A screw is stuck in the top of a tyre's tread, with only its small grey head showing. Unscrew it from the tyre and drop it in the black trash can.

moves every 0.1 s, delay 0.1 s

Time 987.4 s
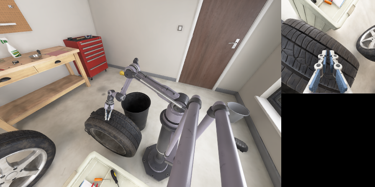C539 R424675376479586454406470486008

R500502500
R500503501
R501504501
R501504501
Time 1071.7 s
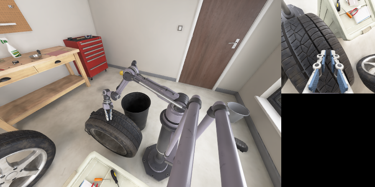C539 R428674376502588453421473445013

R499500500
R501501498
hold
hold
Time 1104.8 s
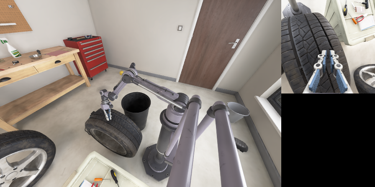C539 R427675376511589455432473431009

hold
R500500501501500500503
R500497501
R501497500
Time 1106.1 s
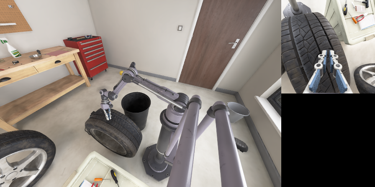C539 R427674376511589456432474431007

hold
hold
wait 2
R500501500
hold
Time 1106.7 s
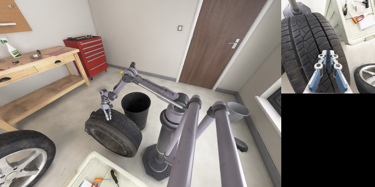C539 R427674376510589456432474431007

R500502500
R500503501
R500503502
R500504502
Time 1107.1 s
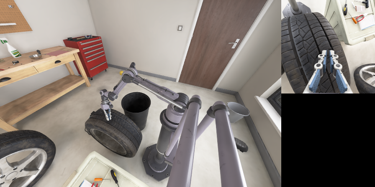C539 R427674376510589456432474431008

R500505502
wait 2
R500505502
R500506502501500499492
R500508502
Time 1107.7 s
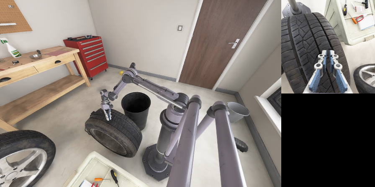C539 R427675376510589455432473432008

R500510501
hold
hold
hold
R501510502503493499500
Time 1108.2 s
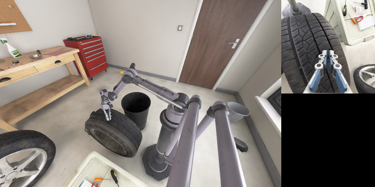C539 R427675376511588454432473432006

R501510502504485499500
R501509502504481499500
R500509503504481498500
R500509503504481498500
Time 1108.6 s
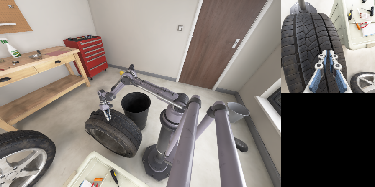C539 R427675376519589459446475420006

R500509503504482499500
R500509503503489500500
hold
hold
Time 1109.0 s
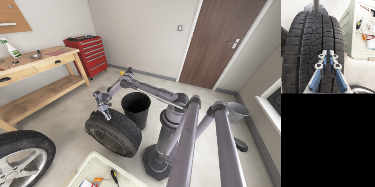C539 R427675376530589467465477409006

R501509503503492500500
R501509503504484500500
R500509503504481499500
R500509503503481499500
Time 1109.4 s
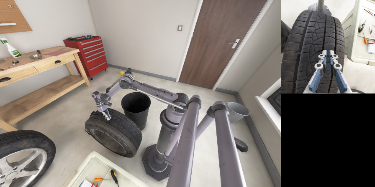C539 R427675376533590472476479405006

R500509503504481500500
R500509503504483500500
R500509503503489500500
hold
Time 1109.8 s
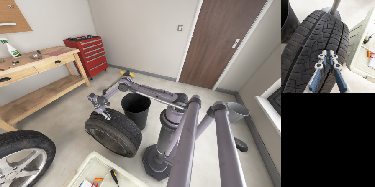C539 R426674377540590484502482402006

hold
hold
hold
hold
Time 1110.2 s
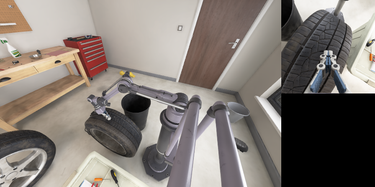C539 R427677377541590487506483402000

hold
hold
R500494500500500500513
R500488500500501500500
R500490500499507500500
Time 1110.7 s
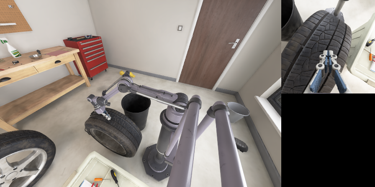C539 R426675377541590487506483402009

R499495500498514501500
R499497500498517501500
R498499500498518501500
R498500500497518501500
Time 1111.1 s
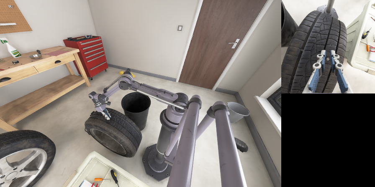C539 R426673377536590477486481403013

R499500500497516501500
R499501501499510501500
R499502501
hold
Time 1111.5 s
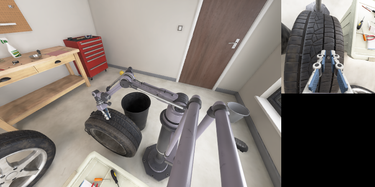C539 R425673377529590468468478408013

hold
hold
R499501501500492500496
R497501502501486499500
R498501500501490499500
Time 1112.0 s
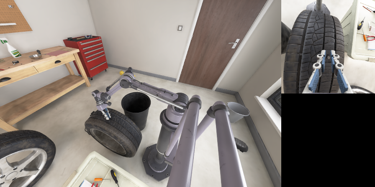C539 R425673378531590470472478406013

R501501499501496500500
hold
hold
hold
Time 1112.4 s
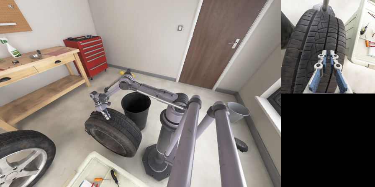C539 R425674378534590474481480404008

R500501500
hold
R500502500
R499502500
R499503500
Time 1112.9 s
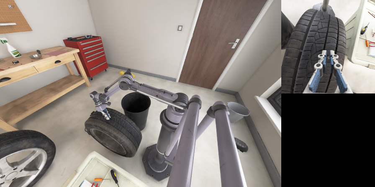C539 R425674378534590474481480404008

R500504501
hold
R499505502
hold
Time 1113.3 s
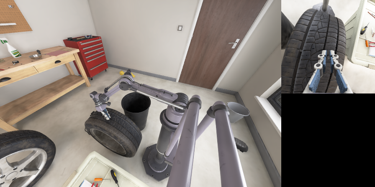C539 R425674378534590474481479404008

hold
hold
R501501501
R501498501
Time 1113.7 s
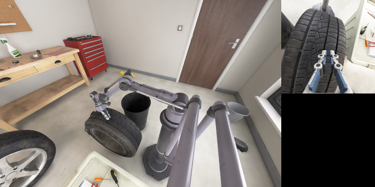C539 R425674378534590473481479404009

R500497501
R499498502
R499500500
R501501498
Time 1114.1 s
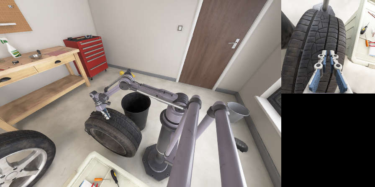C539 R425673378534590474481480404008

hold
hold
hold
R499500501
R498500502
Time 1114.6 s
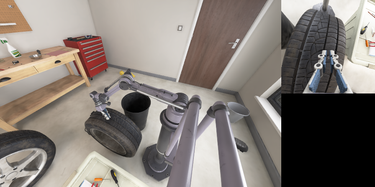C539 R425674378534590474481480404008

R500500501
R501500499
hold
R500500499
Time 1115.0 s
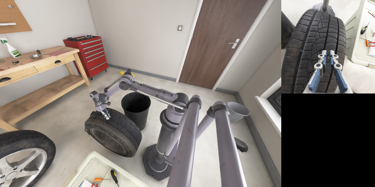C539 R425674378534590474481480404008

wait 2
R499500501
R499500502
R500500501
R501500499
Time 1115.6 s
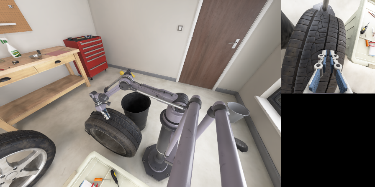C539 R424674378534590474481480404008

R501500498
hold
hold
hold
